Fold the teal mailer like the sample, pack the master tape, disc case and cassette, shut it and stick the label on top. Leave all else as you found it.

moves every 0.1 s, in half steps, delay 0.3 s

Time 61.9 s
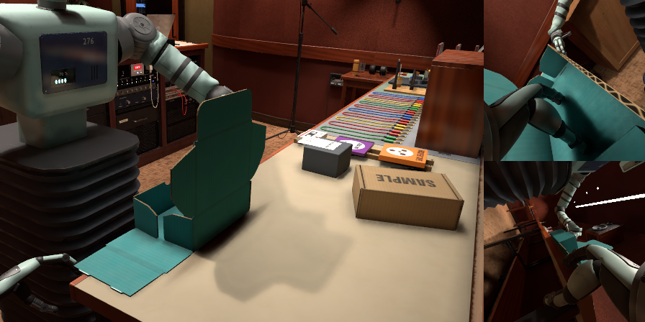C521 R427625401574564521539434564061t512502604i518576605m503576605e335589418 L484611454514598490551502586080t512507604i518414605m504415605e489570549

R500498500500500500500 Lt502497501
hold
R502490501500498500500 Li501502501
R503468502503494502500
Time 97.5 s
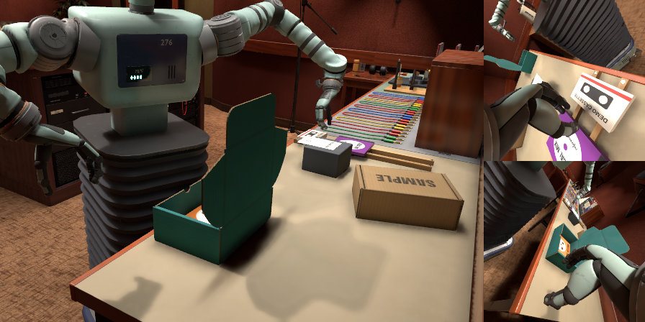C521 R432573405515598491577494564061t512503604i518577605m504576605e348535428 L580595586527596496564485575026t513480604i518441605m503440605e530505616

L510534497530496500500t501491498i500506499m500504499
L506530499t500499500i500501500m500501500
L504524501501500498500t500494498i500505499m500503499
L508518496t499504501i500498501m500500501
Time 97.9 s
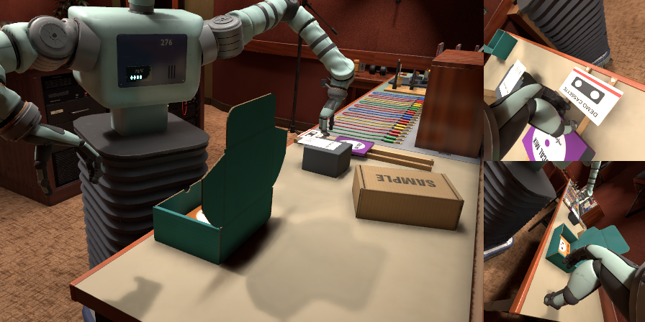C521 R433574405515598491577494564061t512503604i518577605m504576605e348535428 L583602586523592531561461569020t513476604i518444605m503443605e543502605

L516512489
L523506483
L532502479i500499500
L538500477500500500500
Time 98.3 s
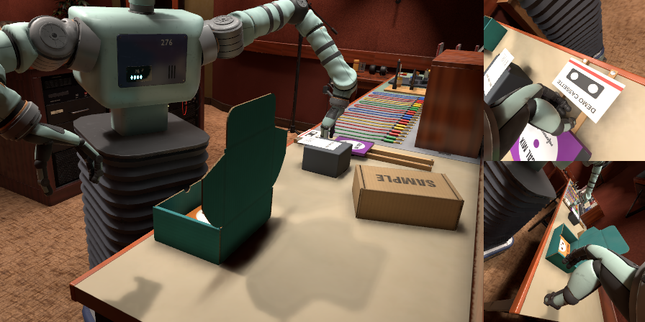C521 R432573405515598491577494564061t512503604i518577605m504576605e348535429 L585608586523591533561459568014t513473604i518446605m503445605e548504601

L540500475t500501500m499495501
L540498475
L541498473m499494501e523516470
L540498475m499493501e520520475
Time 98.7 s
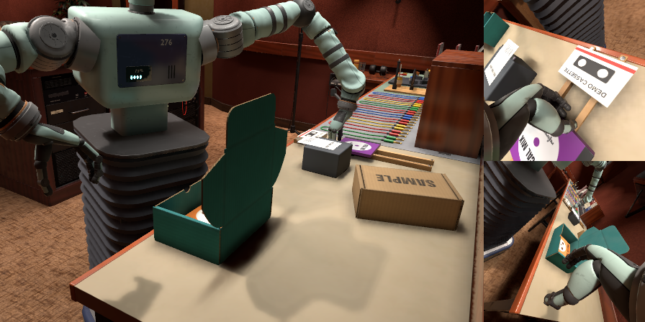C521 R432574405515598491577494564061t512503604i518577605m504576605e348535428 L593608582523592533561460568017t512476604i518445605m504448605e553506594

L532500479e517520478
L527500481m499493502
L522500484m499492502
L513496490m499491502
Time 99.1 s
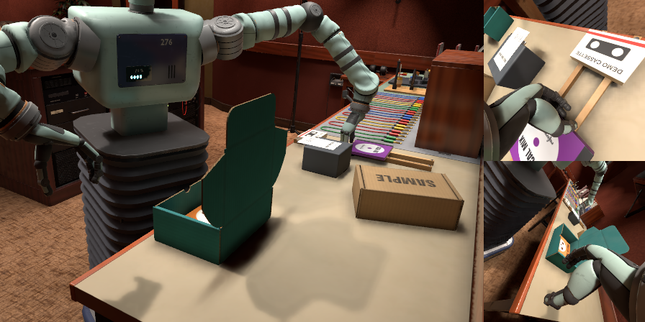C521 R432574405515598491577494564061t512503604i518577605m504576605e348535429 L601608577523592533561460568018t512477604i518445605m504448604e558510588

L501478496m499491502
L494458498501498498500
L497442478508494493500
L504436450514488488500m501504500
